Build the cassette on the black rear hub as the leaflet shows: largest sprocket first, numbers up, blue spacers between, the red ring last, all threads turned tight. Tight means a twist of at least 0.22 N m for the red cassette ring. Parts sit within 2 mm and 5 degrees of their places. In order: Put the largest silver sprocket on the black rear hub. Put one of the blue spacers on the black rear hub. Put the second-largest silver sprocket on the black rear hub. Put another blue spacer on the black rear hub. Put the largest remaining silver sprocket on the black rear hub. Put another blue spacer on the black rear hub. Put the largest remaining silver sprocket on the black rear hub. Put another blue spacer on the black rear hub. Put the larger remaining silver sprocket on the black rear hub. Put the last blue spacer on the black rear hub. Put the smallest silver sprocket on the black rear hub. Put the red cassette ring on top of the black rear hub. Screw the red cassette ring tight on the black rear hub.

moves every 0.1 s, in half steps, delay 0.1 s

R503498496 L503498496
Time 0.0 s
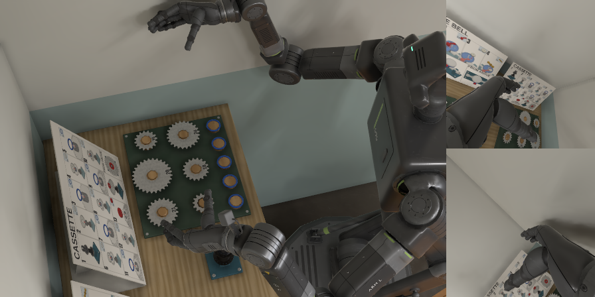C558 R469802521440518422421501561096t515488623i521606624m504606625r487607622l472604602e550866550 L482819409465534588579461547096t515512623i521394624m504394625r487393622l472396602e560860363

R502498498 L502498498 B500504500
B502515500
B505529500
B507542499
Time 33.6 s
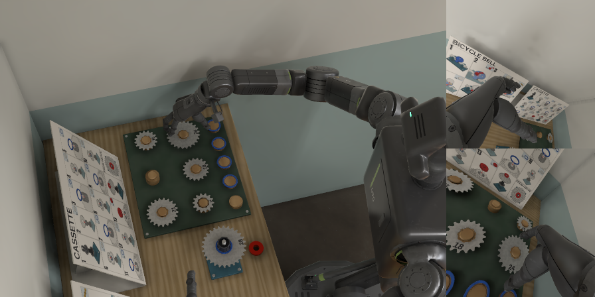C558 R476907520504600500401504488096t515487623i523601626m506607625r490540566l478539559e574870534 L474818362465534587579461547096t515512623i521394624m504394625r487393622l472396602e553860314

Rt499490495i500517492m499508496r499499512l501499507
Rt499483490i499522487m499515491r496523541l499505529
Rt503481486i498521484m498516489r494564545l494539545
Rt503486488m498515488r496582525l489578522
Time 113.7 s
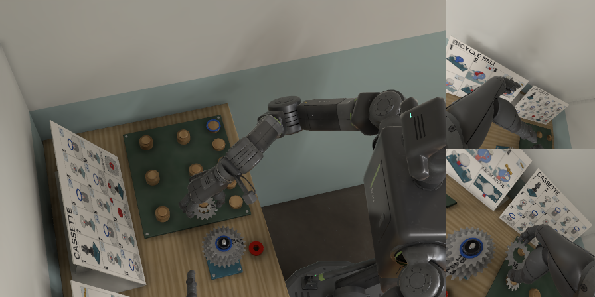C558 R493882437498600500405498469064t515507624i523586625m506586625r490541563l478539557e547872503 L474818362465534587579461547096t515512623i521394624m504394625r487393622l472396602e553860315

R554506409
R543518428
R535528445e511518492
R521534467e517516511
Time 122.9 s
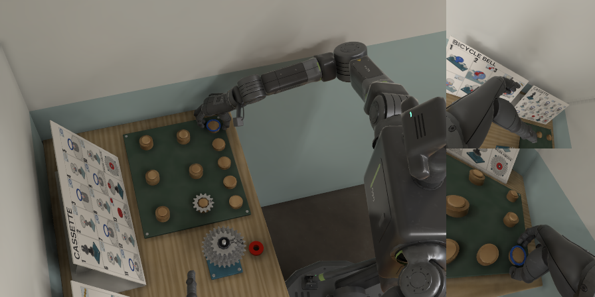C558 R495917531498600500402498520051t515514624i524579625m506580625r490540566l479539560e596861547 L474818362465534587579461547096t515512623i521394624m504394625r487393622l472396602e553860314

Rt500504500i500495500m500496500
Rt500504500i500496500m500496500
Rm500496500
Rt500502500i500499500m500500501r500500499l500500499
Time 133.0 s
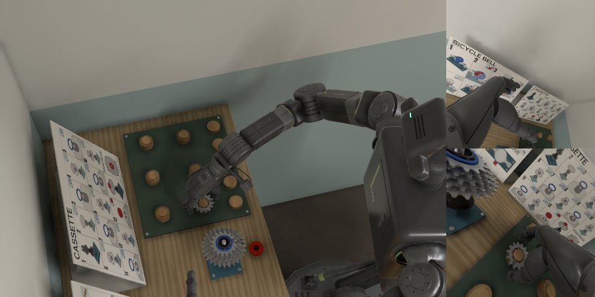C558 R488915462499600499412499453065t515506625i524586626m506586625r490541566l479539559e568878522 L474818362465534587579461547096t515512623i521394624m504394625r487393622l472396602e553860315

Rt500503500i500496500m500495500
Rt500497500m500495500
Rt500501500i499499500m500499500r500500499
Rr500500498l500500498
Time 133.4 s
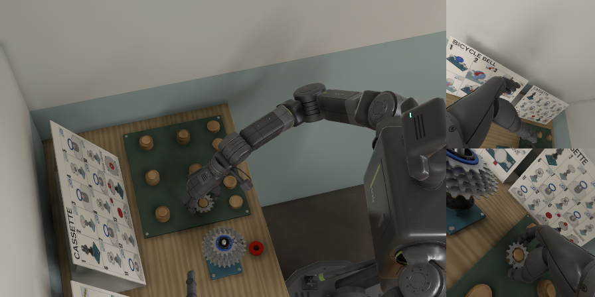C558 R489915462499600499412499453059t515508625i524582626m506581626r490541566l479539559e568878522 L474818362465534587579461547096t515512623i521394624m504394625r487393622l472396602e553860315

Ri500499500r500500497
Ri500498500
Rl501501499
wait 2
R503494496r500500499
R503484496
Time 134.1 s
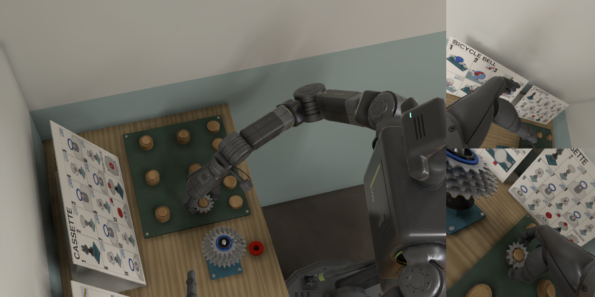C558 R489915462499600499412499453058t515509625i524582626m506583626r490541563l479540557e568878523 L474818362465534587579461547096t515512623i521394624m504394625r487393622l472396602e553860315

R503468494
R503454490
R507438481
R510428471
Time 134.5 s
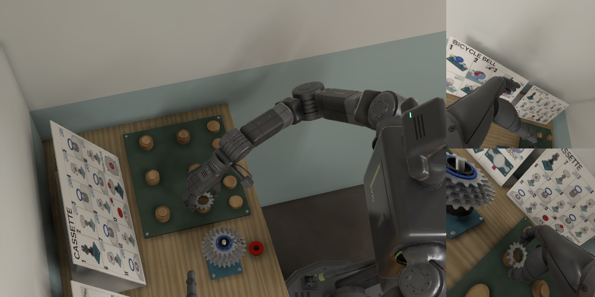C558 R489908462499600499412499453058t515509625i524582626m506583626r490541562l479540557e567877523 L474818362465534587579461547096t515512623i521394624m504394625r487393622l472396602e553860315

R517416454
R521410441
R526412425
R529420415
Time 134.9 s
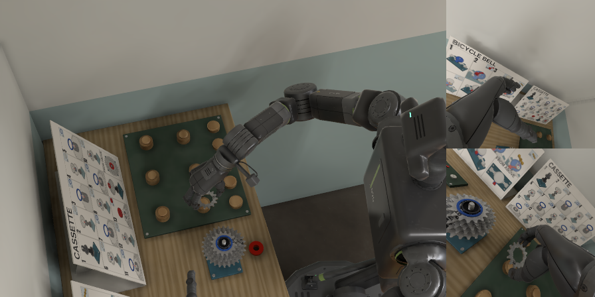C558 R492890452499600499412499453058t515509625i524582626m506583626r490541562l479540557e557873518 L474818362465534587579461547096t515512623i521394624m504394625r487393622l472396602e553860315

R535440402
R536462394
R536486394
R533502404
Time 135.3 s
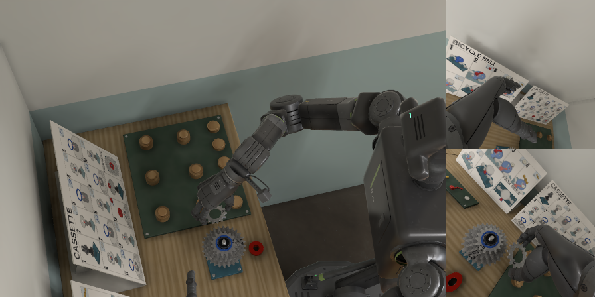C558 R498882436499600499412499453058t515509625i524582626m506583626r490541562l479540557e549872508 L474818362465534587579461547096t515512623i521394624m504394625r487393622l472396602e553860315

R528518421
R521528441
R514532464
R509530481
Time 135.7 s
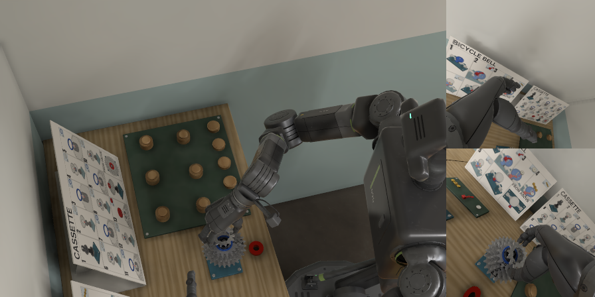C558 R503886421499600500412499453058t515509625i524582626m506583626r490541562l479540557e546875495 L474818362465534587579461547096t515512623i521394624m504394625r487393622l472396602e553860315

R505520493
R503510494
hold
R501502496
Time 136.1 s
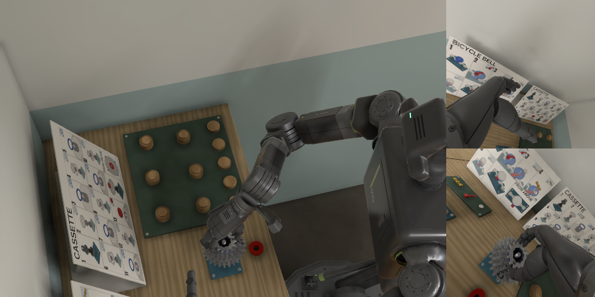C558 R503888421499600499412499453058t515509625i524582626m506583626r490541562l479540557e547877495 L474818362465534587579461547096t515512623i521394624m504394625r487393622l472396602e553860315

hold
R502500498504500503500
R503500496511502508500
R503498494516502513500
R503500492520500515500
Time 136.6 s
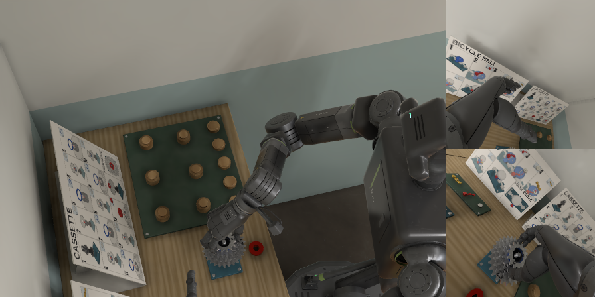C558 R503888421495600505411498454058t515509625i524582626m506583626r490541562l479540557e546876494 L474818362465534587579461547096t515512623i521394624m504394625r487393622l472396602e553860315

R503500494519500511500
R503502496511500506500
hold
hold
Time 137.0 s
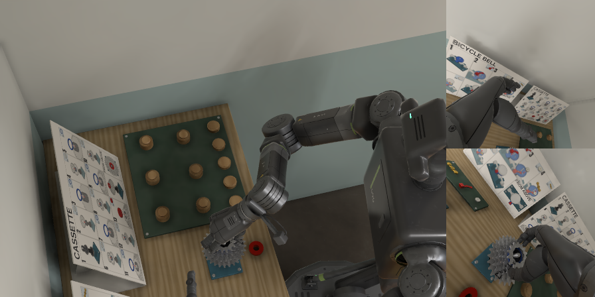C558 R503888421490599513412497453058t515509625i524582626m506583626r490541562l479540557e545875492 L474818362465534587579461547096t515512623i521394624m504394625r487393622l472396602e553860315

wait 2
R503502496
R503504494
R503506496
hold
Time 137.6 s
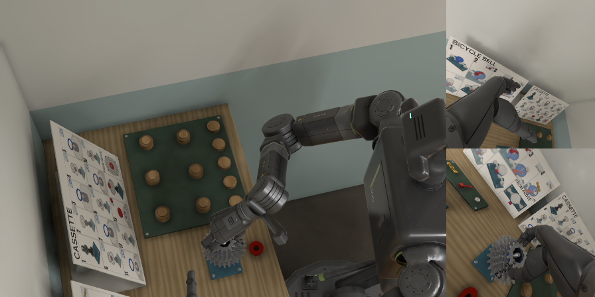C558 R503888421490599513412497453058t515509625i524582626m506583626r490541562l479540557e545875492 L474818362465534588579461547096t515512623i521394624m504394625r487393622l472396602e553860315

R502504498
hold
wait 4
Rt500501500i500499500
Rt500499500i500501500m500501500
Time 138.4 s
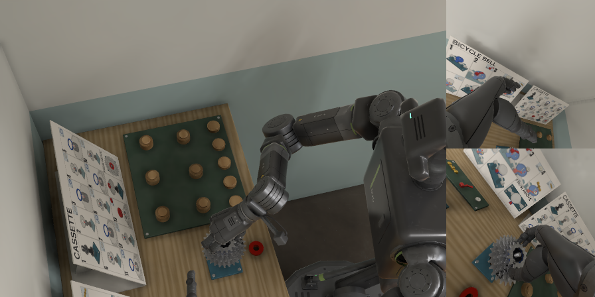C558 R503888421490599513412497453058t515509625i524582626m506583626r490541562l479540557e545875492 L474818362465534587579461547096t515512623i521394624m504394625r487393622l472396602e553860315

Rt500498500i500502500m500502500
Rt500498500i500502500m500503500
Rt500497500i500503500m500504500
Ri500505500m500504500r500500502l500499501
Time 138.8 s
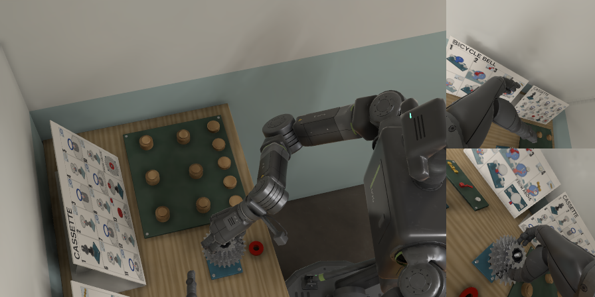C558 R503888421490599513412497453063t515507625i524584626m506586626r490541562l479540557e545875492 L474818362465534587579461547096t515512623i521394624m504394625r487393622l472396602e553860315

Rl500500502
Rr500500502l500500502
Rr500500502l500500501
Rl500499501
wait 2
R501488496
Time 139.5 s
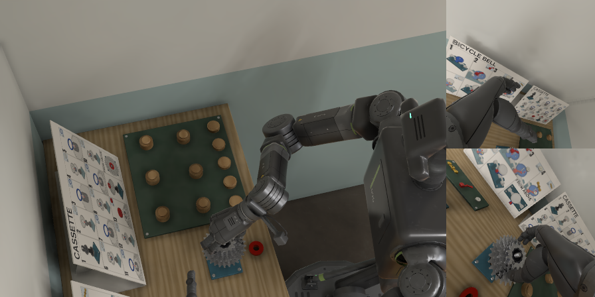C558 R503888421490599513412497453068t515505625i524588626m506588625r490540566l479539560e545875492 L474818362465534587579461547096t515512623i521394624m504394625r487393622l472396602e553860315

R501472496e496484524
R501464496
R502470498
R502484498
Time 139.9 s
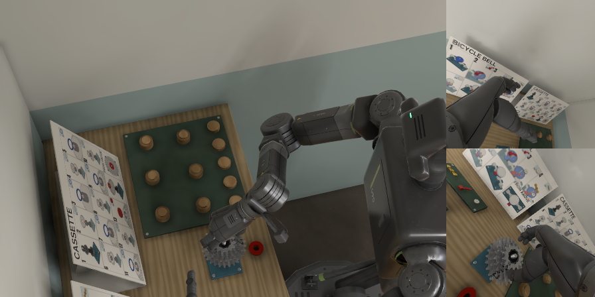C558 R503883421490599513412497453068t515505625i524588626m506588625r490540566l479539560e543872491 L474818362465534588579461547096t515512623i521394624m504394625r487393622l472396602e553860315

hold
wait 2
Rt500499500i500501500m500499500
Rt500496500i498505500m499488496
Rt500490500i495511500m498466480
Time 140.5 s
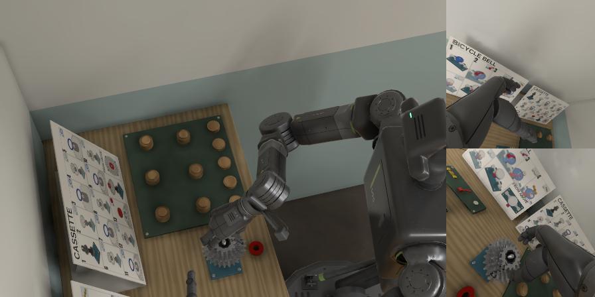C558 R503882421490599513412497453068t515505625i524589626m506587625r490540566l479539560e542871491 L474818362465534587579461547096t515512623i521394624m504394625r487393622l472396602e553860315

Rt500485499i494514499m499460462
Rt500487498i494511498m501472460
Rm501489474
hold
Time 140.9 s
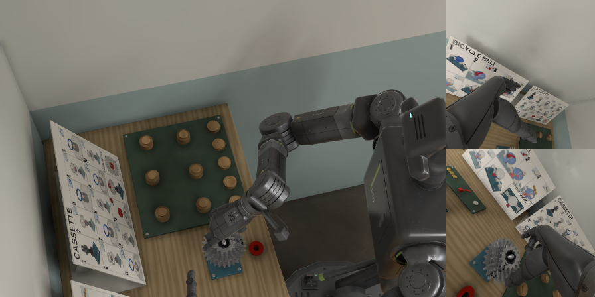C558 R503882421490599513412497453070t515490624i517605624m505545584r490540566l479539560e542871491 L474818362465534587579461547096t515512623i521394624m504394625r487393622l472396602e553860315

Rm501499494
Rm500500495
R510502500498502500500t500510501i499495501
R525500506498506500500t500515501i499489501m500500499
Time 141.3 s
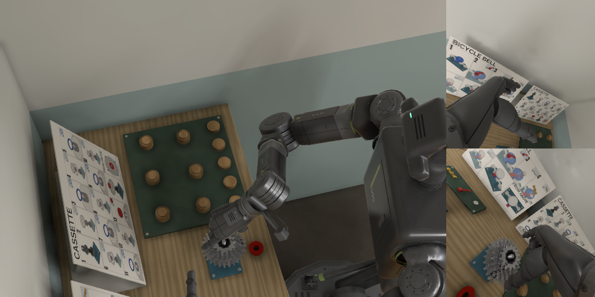C558 R503882421490599513412497453071t515488623i516605624m506543575r490540566l479539560e542872491 L474818362465534587579461547096t515512623i521394624m504394625r487393622l472396602e553860315

R541498512498514500500t500514498i500489501
R548496517496528499500t500511493i500488495
R546498515494538499500t500512486i500487488
R543498513492542497500t501509489i500489488e505502517
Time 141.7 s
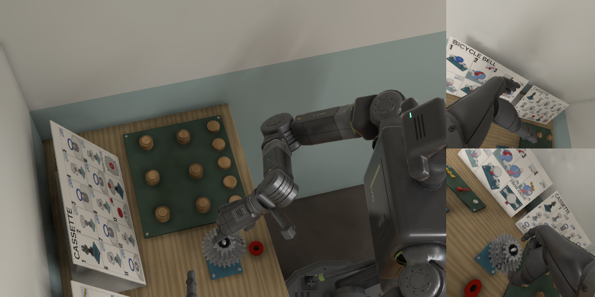C558 R510881424491599511407496465044t515507620i515588623m506543575r490540566l479539560e544875490 L474818362465534587579461547096t515512623i521394624m504394625r487393622l472396602e553860315

R539500510494540497500t500501500i500498498m500500498r500500499l500500499e477452543
R537502510494540497500t500501497i500500498m500500499r500500501l501500500e452398563
R534506513494542499500t500503495i500501502r499500500e448372565
R532510513492544497500i500501503m500500499r500500499l500501499e458380550
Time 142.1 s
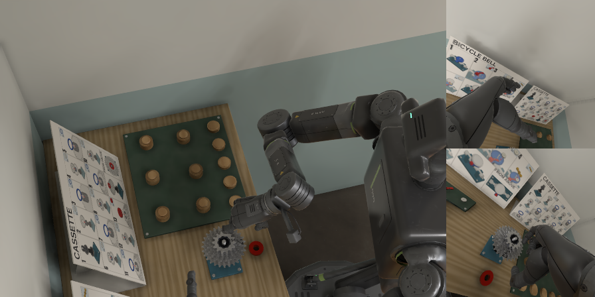C558 R518881426495600508401496490034t516513612i515582615m506543573r490540566l479539559e536860494 L474818362465534587579461547096t515512623i521394624m504394625r487393622l472396602e553860315

R531516511492544497500m500500498r500500498e469396534
R531520509492544497500r500500498l500500498e478412523
R527526508492542497500m500500498r500500498l500500498e487432516
R523532508492542497500e494454513
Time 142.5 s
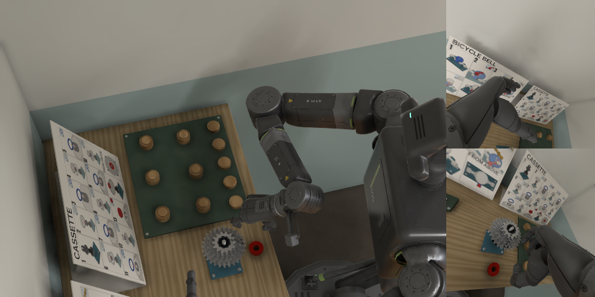C558 R523884429498600505401497515032t516516608i515583619m506543572r490540564l479540558e531846494 L474819362465534587579461547096t515512623i521394624m504394625r487393622l472396602e553860315

R519544505494542497500e497474510
R514554504494540499500e499484508
R508570501496532499500e499484508
R506588499e497478508
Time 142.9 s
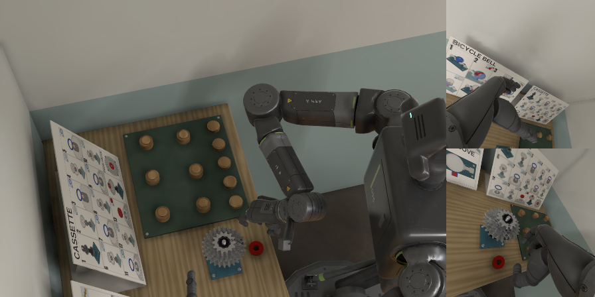C558 R526891430500600501409499541032t516516608i515583619m506543571r490540563l478540557e529840490 L474818362465534587579461547096t515512623i521394624m504394625r487393622l472396602e553860315

R503590496e495472503
R502584498e499488508
R500564498
R502550498
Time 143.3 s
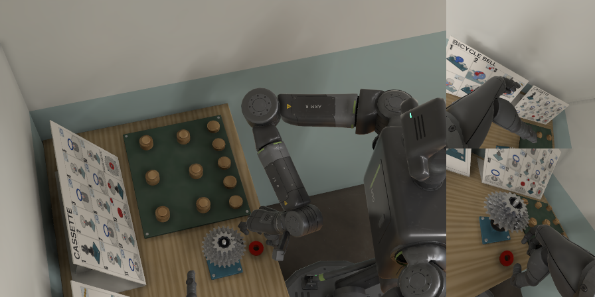C558 R527907430500600500412500548032t516516608i515583619m506543571r490540563l478540557e527837486 L474818362465534587579461547096t515512623i521394624m504394625r487393622l472396602e553860315

R503532496
hold
hold
hold
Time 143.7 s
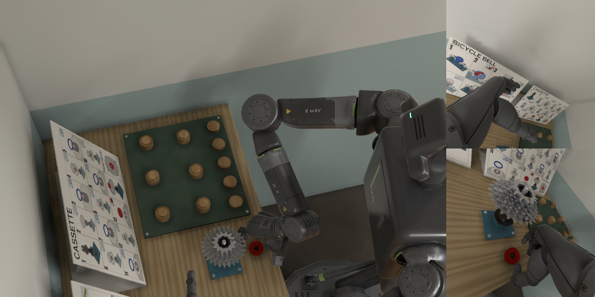C558 R527914430500600500412500548032t516516608i515583619m506543571r490540563l478540557e528841485 L474818362465534587579461547096t515512623i521394624m504394625r487393622l472396602e553860315

R500500498
hold
R498510498t500502500i500496499r500501499
R499524496500502500500t500505500i501492499m500500498r500501498l501501498
R499536496t500498501i500501497m500500504r500500504l501499503
R498540498i500501492
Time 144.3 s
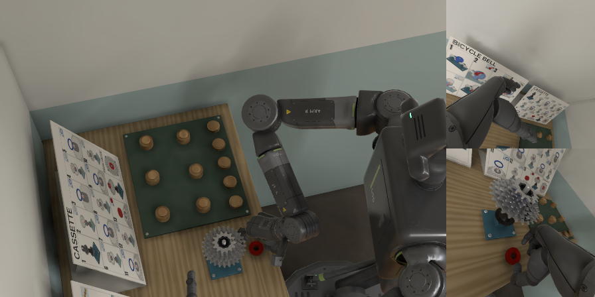C558 R526916430500600500412500548027t516519608i515578618m506543570r490541562l479540556e528843485 L474818362465534587579461547096t515512623i521394624m504394625r487393622l472396602e553860315

R500536498
R500530498t500500499i500501501r500500501l500500501e505506521
R503520496t500499500i500500498
R500510498t500499500
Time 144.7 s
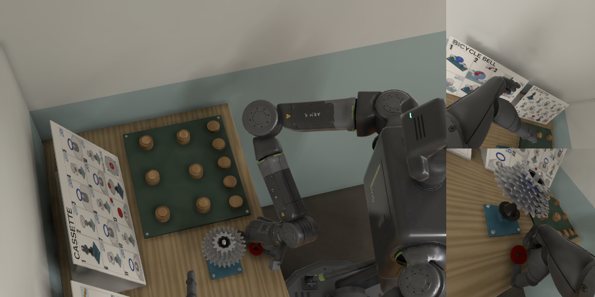C558 R526922430501600500412500548032t516515608i515581612m506543574r490540566l479539560e529846484 L474818362465534587579461547096t515512623i521394624m504394625r487393622l472396602e553860315

hold
Ri500500499
Rt501505498i501495498
hold
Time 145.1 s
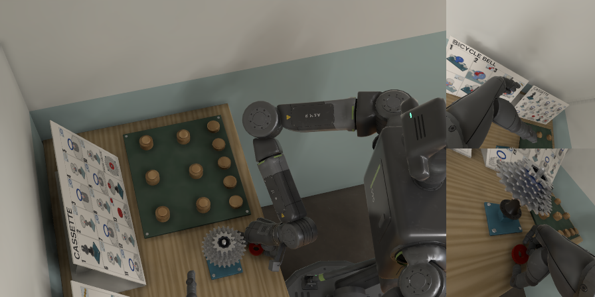C558 R526923430500600500412500548031t516515608i516578609m506543574r490540566l479539560e529846484 L474818362465534587579461547096t515512623i521394624m504394625r487393622l472396602e553860315

Ri501496499
Rt501504499i501495500
hold
Rt500502500i499500500
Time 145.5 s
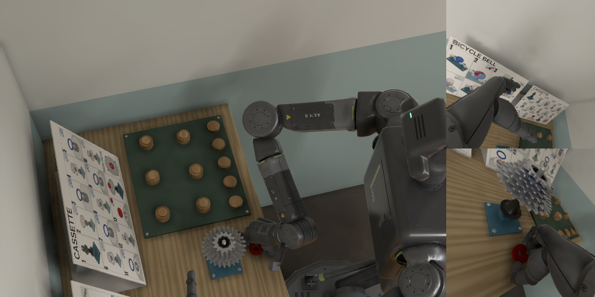C558 R526923430500600500412500548023t517520606i517573608m506543574r490540566l479539560e529846484 L474818362465534587579461547096t515512623i521394624m504394625r487393622l472396602e553860315

Ri500498499m500500499r500500499
Rt500504499i501495498m500500497r500500497l500500498
Rt500506498i501492497l501500497
Rm500500497r500500497
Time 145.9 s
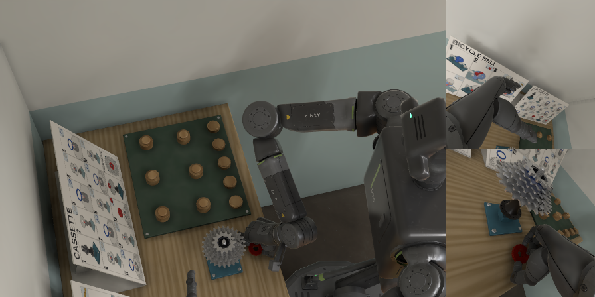C558 R526923430500600500412500548022t516521606i517572607m506544572r490540564l479539558e529846484 L474818362465534587579461547096t515512623i521394624m504394625r487393622l472396602e553860315

Rt500508498i501492498m500500497r500500497l501501497
Rm500500497
Rt501508498m500500497r500500497l500500498
Rm500500497r500500497l500500498
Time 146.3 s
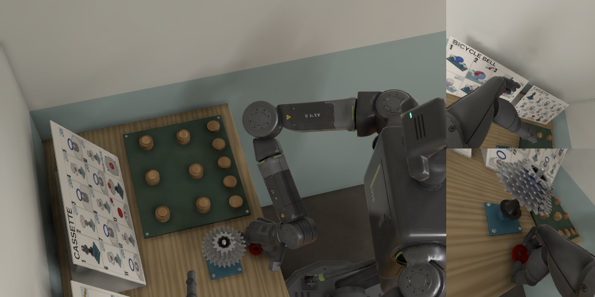C558 R526923430500600500412500548022t516521607i517572607m506544568r491540561l479539555e529846484 L474818362465534587579461547096t515512623i521394624m504394625r487393622l472396602e553860315

hold
Rm500500497r499501497l500501498
R501494496
R501486496500498500500
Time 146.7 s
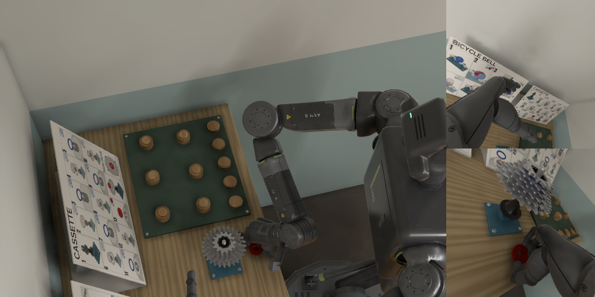C558 R526923430500600500412500548022t517521607i517572607m506544565r490541557l479540552e529846484 L474818362465534587579461547096t515512623i521394624m504394625r487393622l472396602e553860315

R501470496500494500500m500501498r500501499l500501499
R502460498500488500500
R502454498500476500500
R500458498500466500500r500501499l500501499e498444550
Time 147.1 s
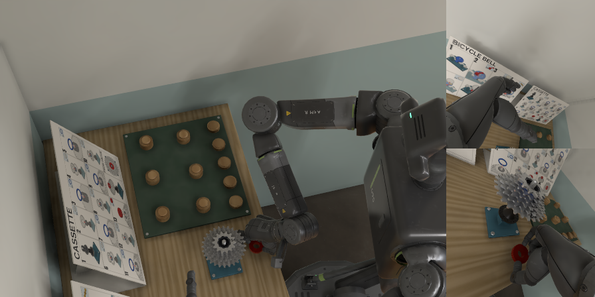C558 R526917430500600500410500544023t517521607i517572607m506545563r490542557l478541552e528843485 L474818362465534588579461547096t515512623i521394624m504394625r487393622l472396602e553860315

R500462498500458500500
R500466498500456500500
R502468498500456500500
R499468494500456500500
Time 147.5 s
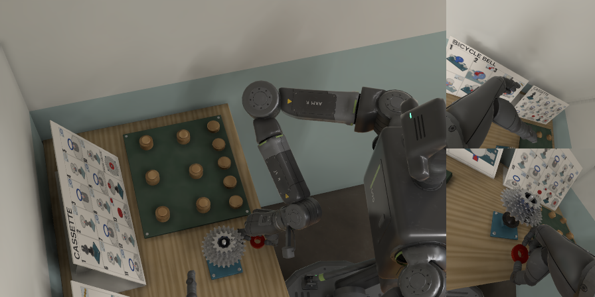C558 R527910431501600500402501519023t517521607i517572607m506545563r490542556l478542551e528834490 L474818362465534588579461547096t515512623i521394624m504394625r487393622l472396602e553860315

R497468491500456500500e517450561
R494468489502456500500e517446559
R492464487502454502500e521446564
R488462484502454502500t500508497i501494497r500501500e523448564
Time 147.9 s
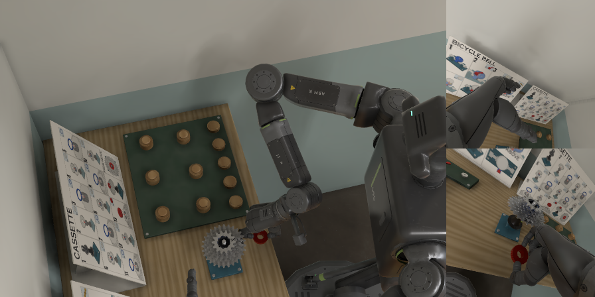C558 R528906432502600500401502489023t518519608i517570608m506545563r490542556l478542551e529825499 L474818363465534587579461547096t515512623i521394624m504394625r487393622l472396602e553860315

R487458482499452504500t499507497i501496497e528442565
R483454479499452504500t499506497i501498497e531440561
R482454475499450506500t498506497i500500497m500500501r500500501l501499501
R478454474501450506500t498505497i500502498m500500502r500499502l501499502
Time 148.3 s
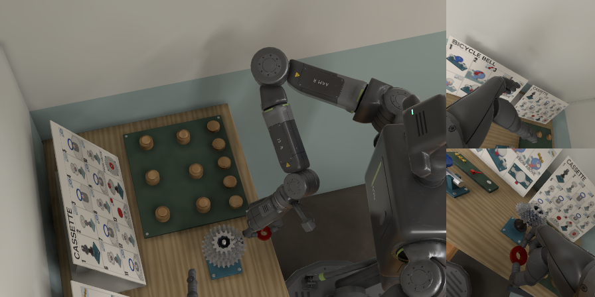C558 R529901432502600499406502466024t518518609i517568609m506545563r490543556l478542551e532819504 L474818363465534587579461547096t515512623i521394624m504394625r487393622l472396602e553860315

R492476489504452499500t499502498m500499504r500499503l501499503
R496478499502456498500t500503499i501495499r500499503
R499476504500456500500t500505498i501492497m500500501r500500501
R502476502500458500500t501507498i502491497m500501498r499500499l500500499
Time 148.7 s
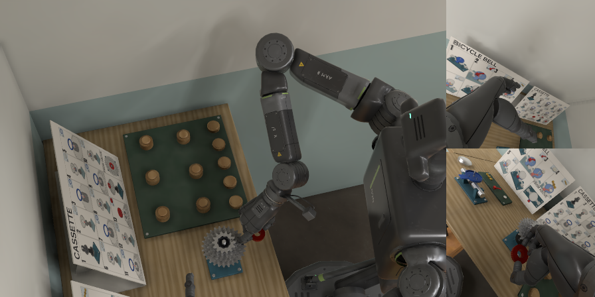C558 R525895429501600501421501439022t517520607i517572608m506544567r490542559l479541554e535810509 L473819361465534588579461547096t515512623i521394624m504394625r487393622l472396602e554860314

R499476496500456500500t501508498i501490497r499501498l500501498e537466546
R495478491500456500500m500501498r500501497e535478546
R493480491500456498500i501492497m500500498r500501498e533488546
R491478495500458500500l500500499e530486539
